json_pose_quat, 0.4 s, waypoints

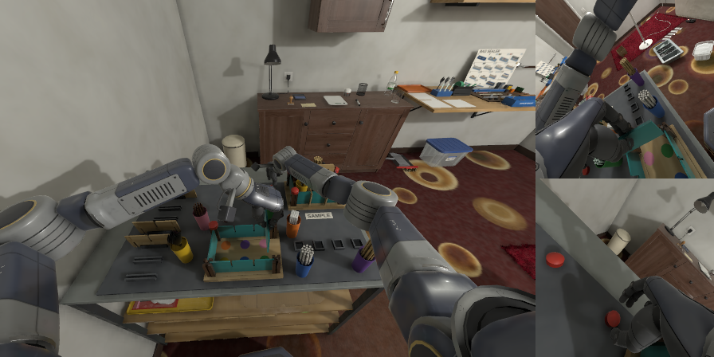R 740 -137 53, 0 -1 -100, 100 6 0, 44, tips 15 17 124, 24 76 125, 6 76 125, -10 40 66, -21 39 59. L 419 -64 204, 0 0 -100, 2 100 0, 0, tips 15 -37 124, 24 -51 126, 7 -52 125, -10 -42 56, -22 -42 51. Base. Camera 118 -14 645, 73 -12 -67, -16 -99 0
{"right": {"position": [0.740, -0.137, 0.053], "rotation": [0.003, 0.684, 0.729, -0.003], "gripper": 0.044, "thumb": [0.015, 0.017, 0.124], "index": [0.024, 0.076, 0.125], "middle": [0.006, 0.076, 0.125], "ring": [-0.010, 0.040, 0.066], "little": [-0.021, 0.039, 0.059]}, "left": {"position": [0.419, -0.064, 0.204], "rotation": [0.000, 0.011, 1.000, -0.001], "gripper": 0.000, "thumb": [0.015, -0.037, 0.124], "index": [0.024, -0.051, 0.126], "middle": [0.007, -0.052, 0.125], "ring": [-0.010, -0.042, 0.056], "little": [-0.022, -0.042, 0.051]}, "base": [0.000, 0.000, 0.000]}

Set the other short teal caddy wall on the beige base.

{"right": {"position": [0.740, -0.139, 0.053], "gripper": 0.043, "index": [0.024, 0.075, 0.125]}, "left": {"position": [0.427, -0.087, 0.177], "rotation": [0.000, 0.052, 0.999, -0.003], "thumb": [0.016, -0.051, 0.120], "index": [0.022, -0.043, 0.123], "middle": [0.005, -0.046, 0.122], "ring": [-0.010, -0.042, 0.057]}}
